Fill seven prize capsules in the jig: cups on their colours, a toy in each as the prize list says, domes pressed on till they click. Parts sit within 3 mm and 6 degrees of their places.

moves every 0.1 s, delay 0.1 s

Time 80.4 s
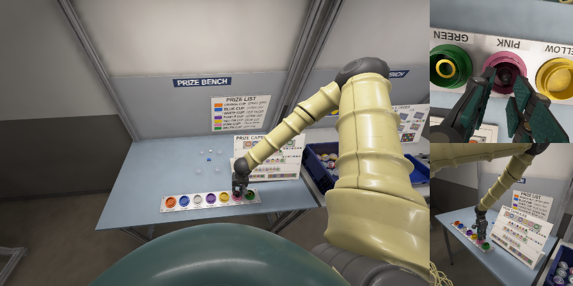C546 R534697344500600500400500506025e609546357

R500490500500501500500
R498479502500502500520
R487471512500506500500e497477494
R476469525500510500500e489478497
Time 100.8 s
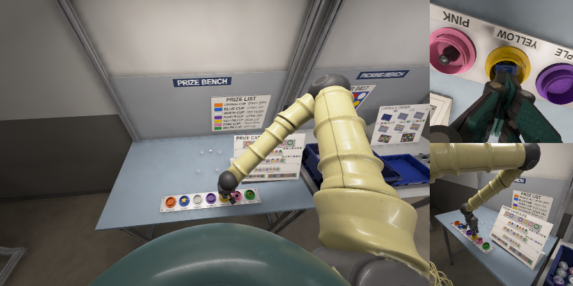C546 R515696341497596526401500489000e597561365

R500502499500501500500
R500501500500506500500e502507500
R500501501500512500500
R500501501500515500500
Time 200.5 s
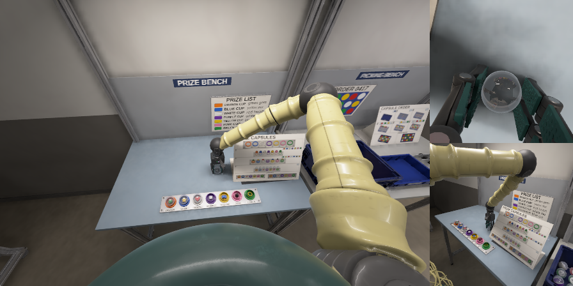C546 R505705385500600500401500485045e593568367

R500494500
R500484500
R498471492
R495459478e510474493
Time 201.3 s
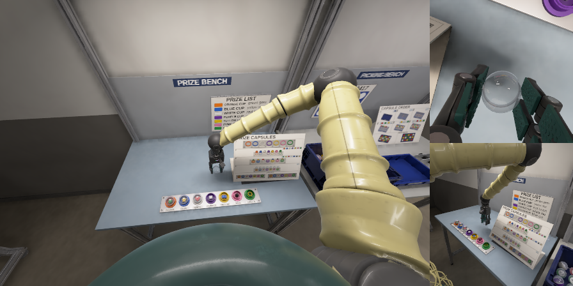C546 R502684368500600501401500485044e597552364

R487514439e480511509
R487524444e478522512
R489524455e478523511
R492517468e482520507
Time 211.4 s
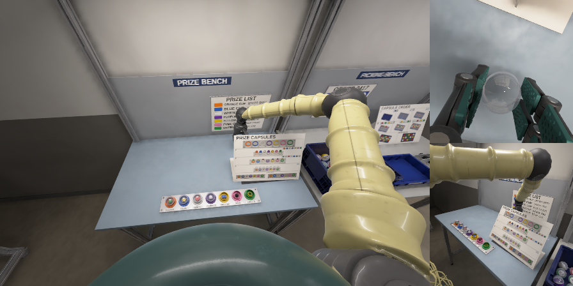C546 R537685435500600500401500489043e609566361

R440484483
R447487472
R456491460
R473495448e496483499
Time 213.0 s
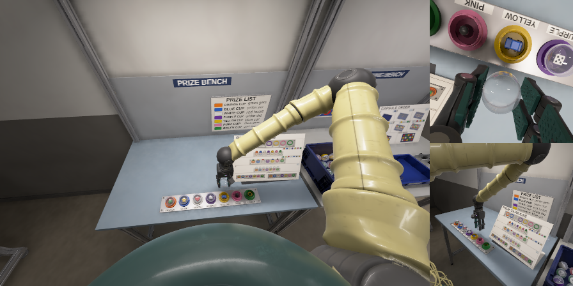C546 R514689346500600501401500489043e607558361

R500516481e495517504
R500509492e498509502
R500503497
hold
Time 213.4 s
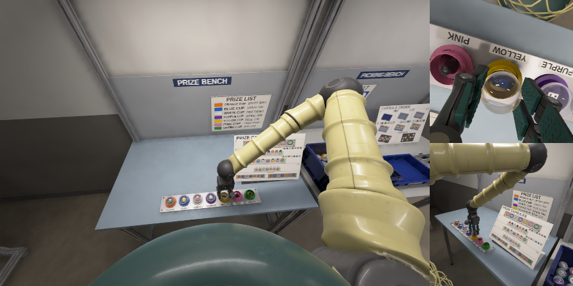C546 R515694338500600500401500489045e606562362

R500500500499500500496
R500500500500500500508
R500500500
hold
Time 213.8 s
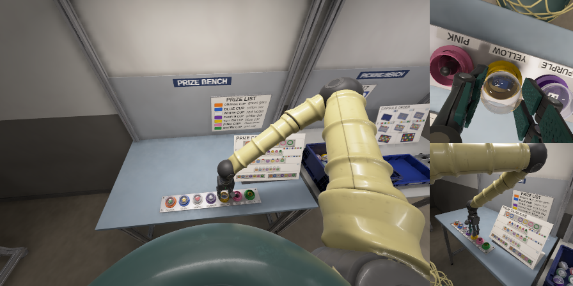C546 R515694338500600500401500489046e606562362

R499500500500500500504
R500505500
R500510500500500500490
R500509500
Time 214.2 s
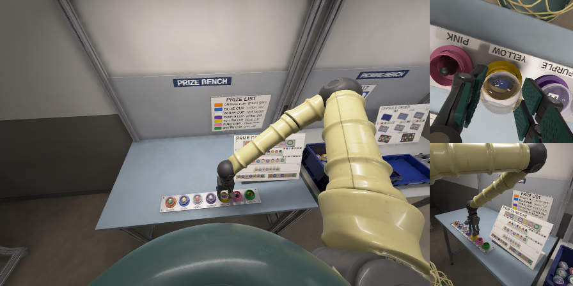C546 R515695338500600500401500489046e606562362

R500506500
R500505499
R499507499
R500510499
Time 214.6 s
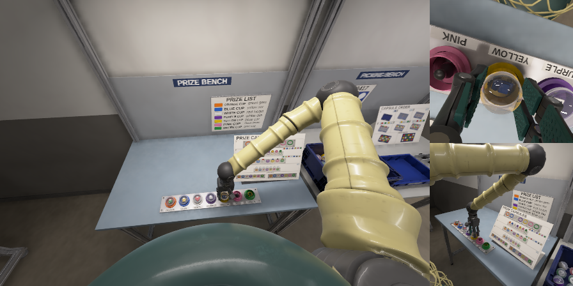C546 R515698338500600501401500489046e605564363

R500512499
hold
hold
R500506500
R500502500
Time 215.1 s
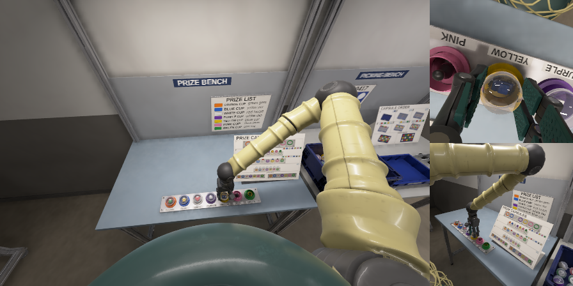C546 R515698338500600501401500489046e604564363

R500498500
R500495500e502497499
R500495499e502498499
Re502501499
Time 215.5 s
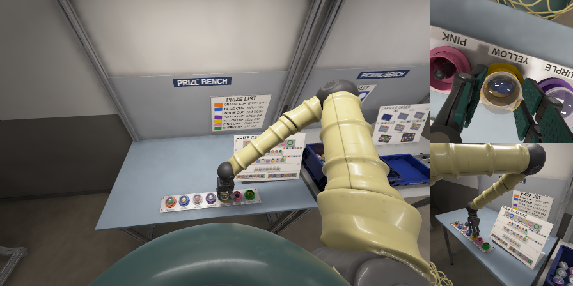C546 R515697338500600500401500489046e605564363

hold
hold
R499500501
R499501501
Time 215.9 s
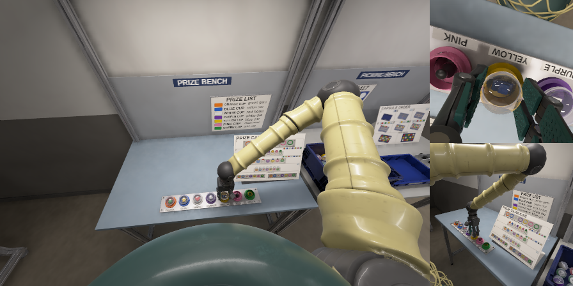C546 R515697338500600500401500489046e605564362

R500503500
R500504500500500500512
hold
hold
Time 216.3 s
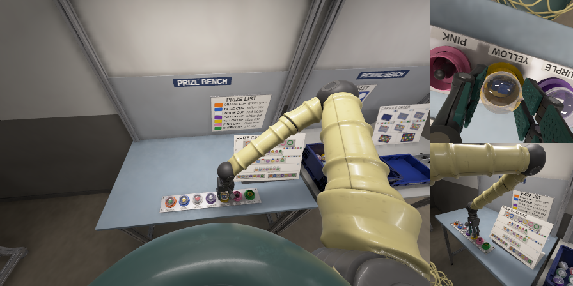C546 R515698338500600500401500489058e605564363

hold
hold
hold
R500489500
R499476503500501500509
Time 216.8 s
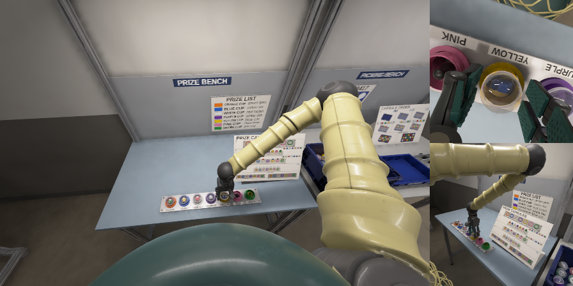C546 R515697338500600500401500489058e605563362

R497469519e507474493
R496469538500502500500e506472492
R493476555500503500500e503479494
R490485563500503499500e497490499
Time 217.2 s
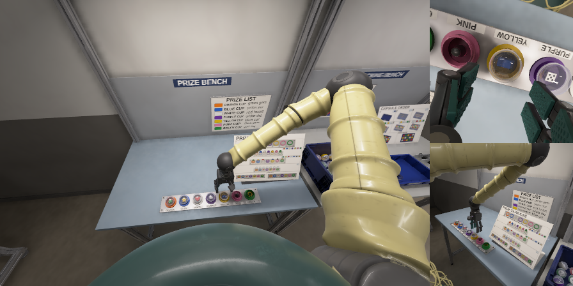C546 R513685350499600501400500491067e608553360

R489491566500503499500
R488493567500503500500
R489496566500503500500
R491496567501502500500
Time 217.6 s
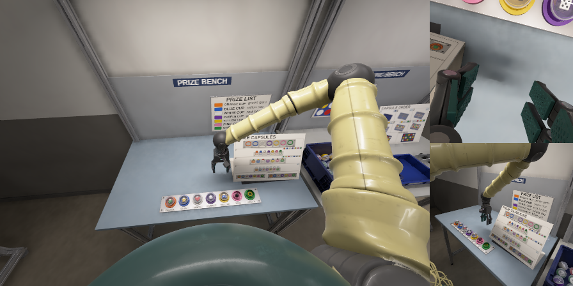C546 R508680378500600499400500496067e603552361

R495497568501502500500
R501498568501503500500
R509498566501503500500
R518498564501503500500
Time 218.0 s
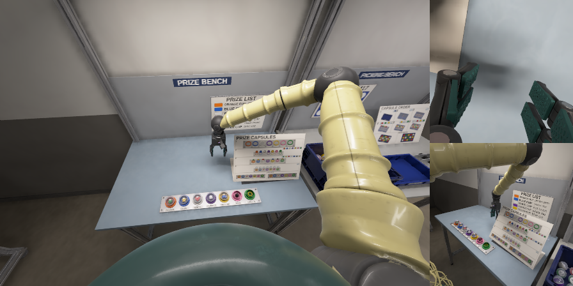C546 R507679407500600499400500500067e598556364

R530499559502503500500
R541500553502503500500
R550502545501503500500
R555502539501503500500
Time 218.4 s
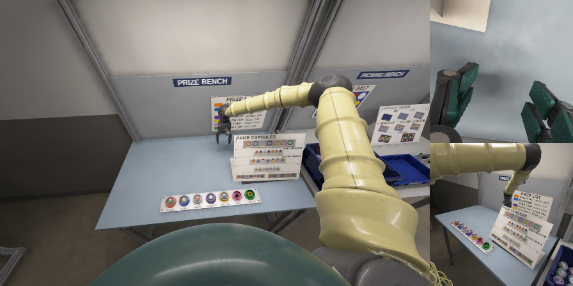C546 R520678433500600499400500504067e601562364

R559503533501503500500
R561504528501503499500
R563504525501503499500
R563504522501503499500
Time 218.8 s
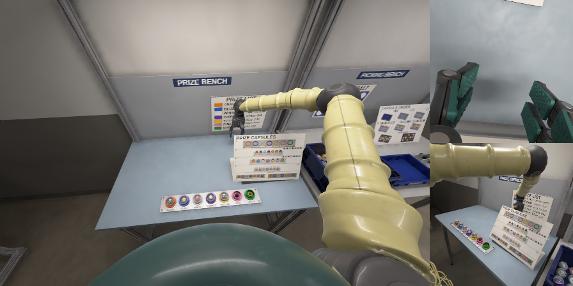C546 R543680446500600499400500508067e609566361

R564506519
R564507518501503500500
R562508516500503500500
R557509513500503499500
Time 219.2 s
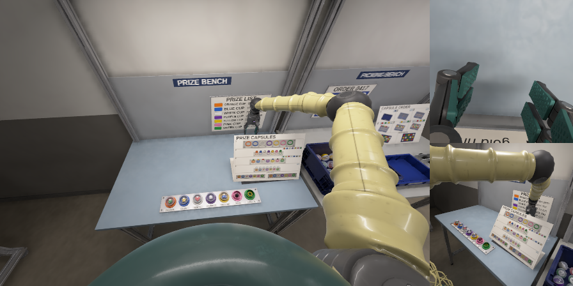C546 R574682456499600500401499513067e619574357

R542508510
R526508506
R511504502
R502501500
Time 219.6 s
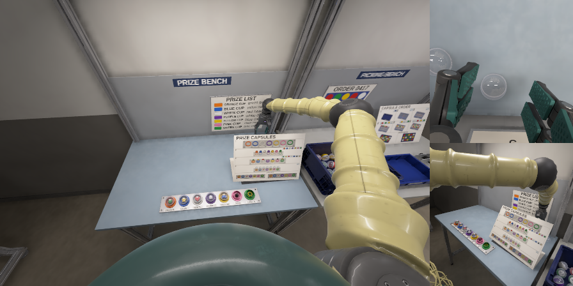C546 R591686460500600500401500515067e621578355

hold
hold
R499507501
R499514503
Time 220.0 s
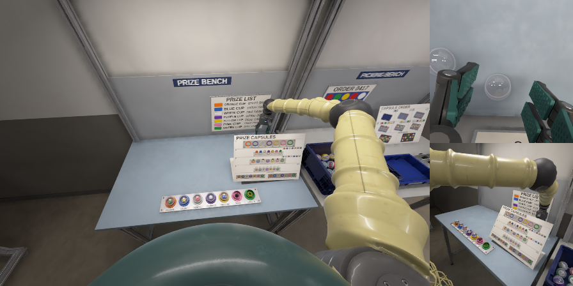C546 R591687461500600500401500515067e621578356

R499522504
R500525505
R501526502
R500521501
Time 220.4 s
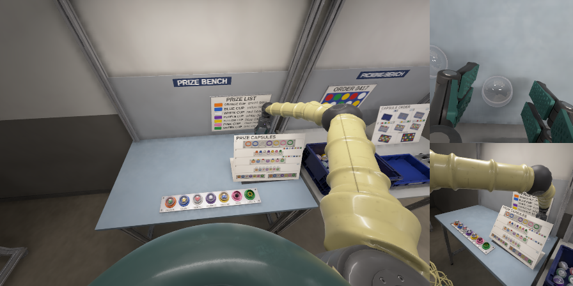C546 R591697462500600499401500515067e616586358

R499517500
R499513500
R499507500
hold
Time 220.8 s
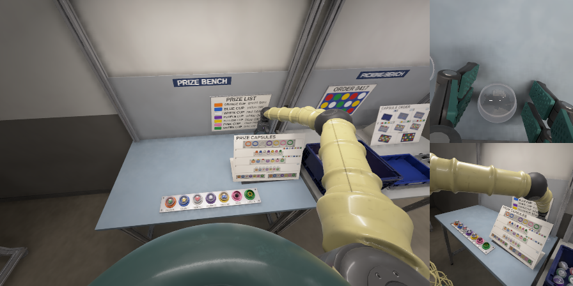C546 R591704463500600500401500515067e614590359

hold
R500499499
hold
hold
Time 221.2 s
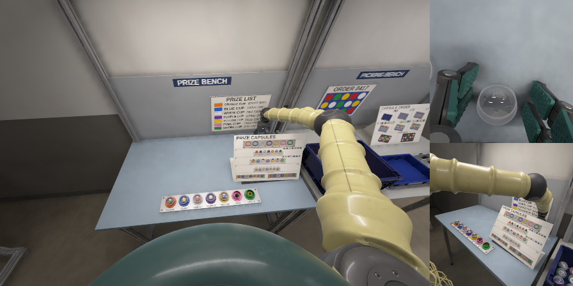C546 R591704462500600500401500515067e615590359

R499499500500501500478
hold
hold
hold
R500494499
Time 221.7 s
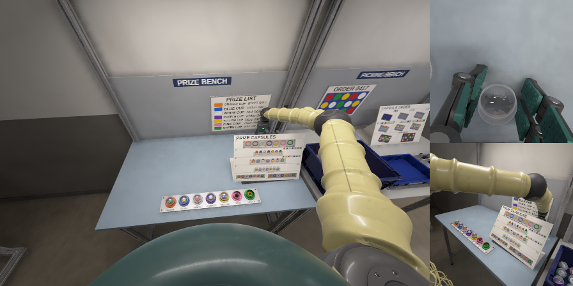C546 R591704463500600500401500516046e614590359

R500483499
R492469496
R479458490
R464457483e508463496
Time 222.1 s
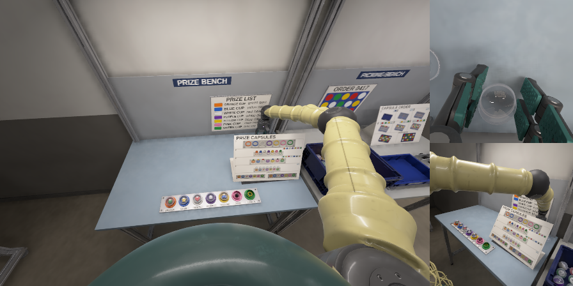C546 R588695461500600500401500516045e618581357

R451464478e502464498
R443473476
R440480476
R438484476
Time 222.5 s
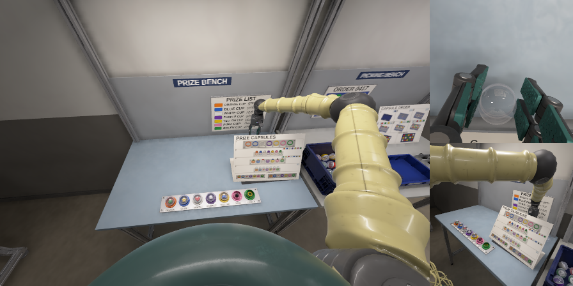C546 R568681452501600501401500516045e618568357

R436486476
R437489475
R437491473
R439494470
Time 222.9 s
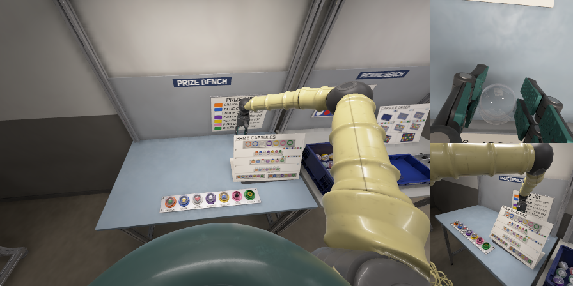C546 R541676441501600500401501516045e609562360

R440496468
R445499463
R450500456
R459502448
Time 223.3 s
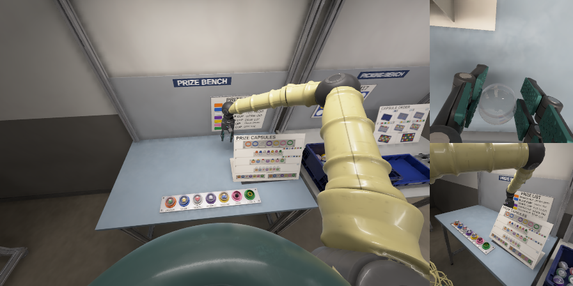C546 R516675425501600500401501516045e600557363

R471505441
R485507436
R498508434
R508508435
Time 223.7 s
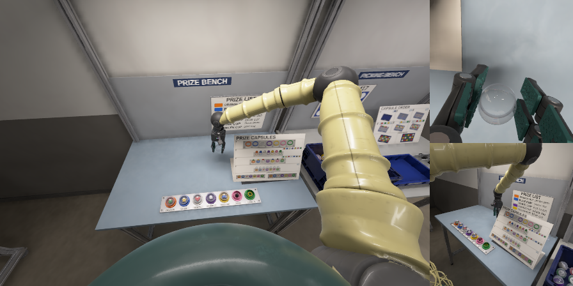C546 R506677403501600501401501515045e599553363

R516510435
R521509436
R525510437
R527511438
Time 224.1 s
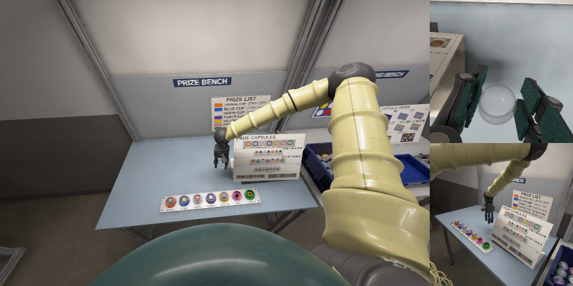C546 R513681371500600501401500515045e609550358

R529512440
R530514443e528512488
R530517447e529519488
R525519458
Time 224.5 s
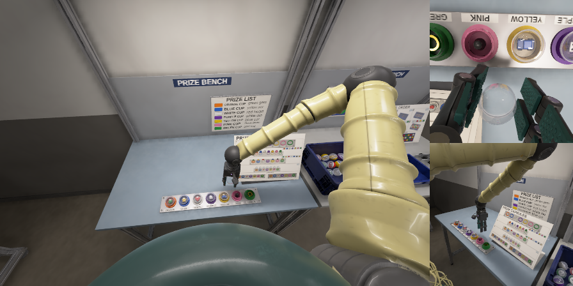C546 R526687346500600501401500515045e621554353

R515519474
R506514487
R502506495
hold
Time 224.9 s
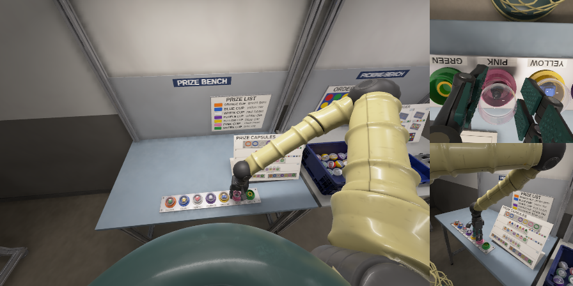C546 R533694336500600500401500515046e624559353

hold
hold
hold
R499506500500500500491
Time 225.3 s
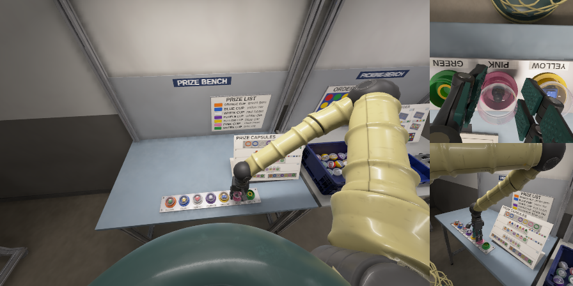C546 R533694336500600500401500515047e624559353

R500511500
R500510501
R500506501
R499505500
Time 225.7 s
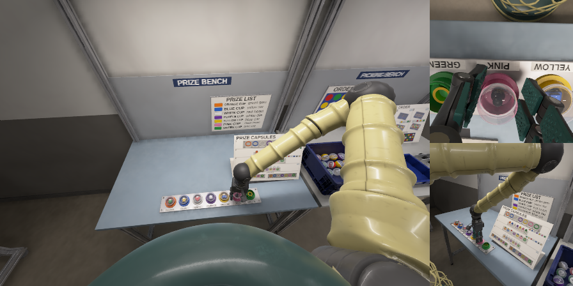C546 R533697336500600500401500515047e622561354

R499507499
R500510499
R500512500
R500512500
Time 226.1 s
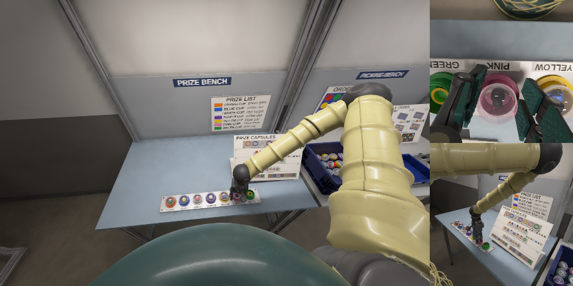C546 R533698336500600502401500516047e622563355

R500509500
R500504500
R499500500e503501499
R499496500
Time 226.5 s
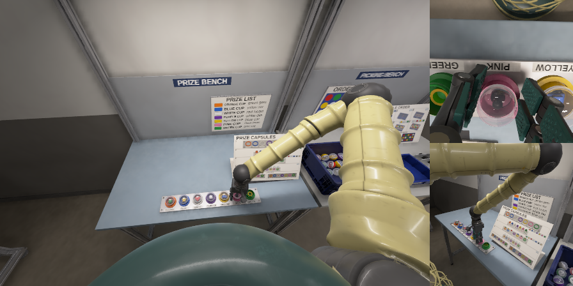C546 R533698336500600501401500516047e622563354

R499493500
R499494500
hold
hold
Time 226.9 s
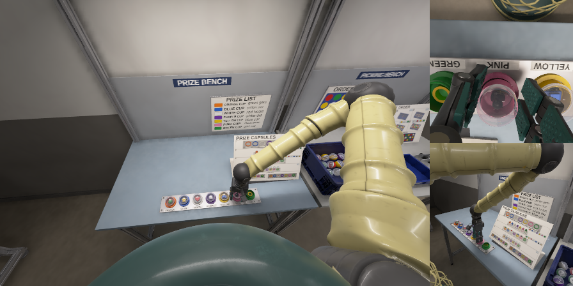C546 R533697336500600500401500515047e623562354

hold
hold
hold
R500502499
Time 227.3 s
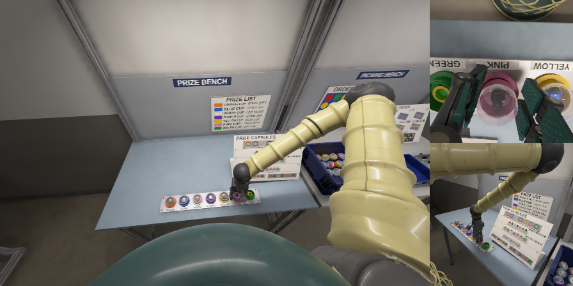C546 R533697336500600500401500515047e623562354

R501505499
R501506500
R500505500500500500511
hold
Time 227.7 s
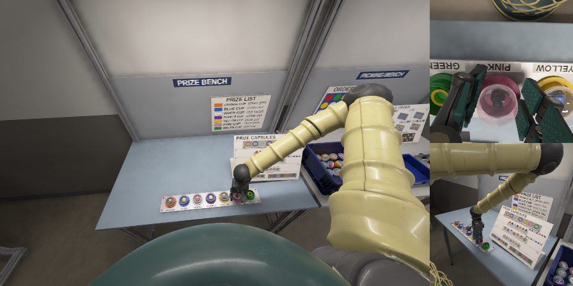C546 R533699336500600500401500516050e623563354

hold
hold
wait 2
R499488500
R501475502500500500508
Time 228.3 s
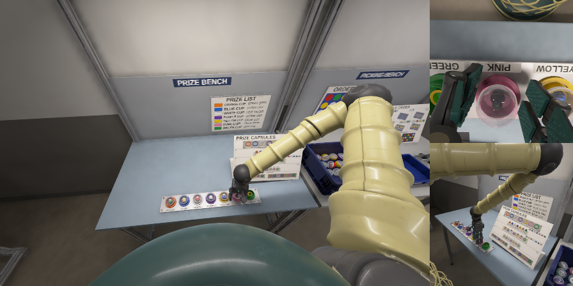C546 R533699336500600500401500516058e623562353

R511464513e522471480
R522458525e534465469
R528454533500501500500e538465462
R530452537
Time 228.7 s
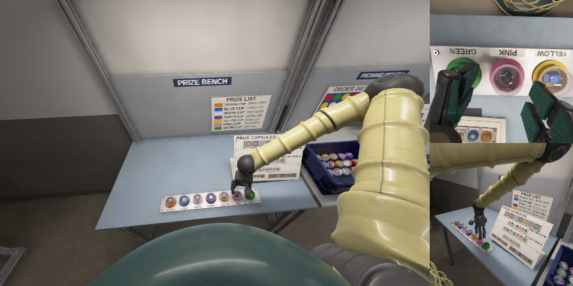C546 R539682344500600501401500515066e636548342

R529452538499501500500
R528453539
R529454540500501499500e526487466
R529454541e522492470
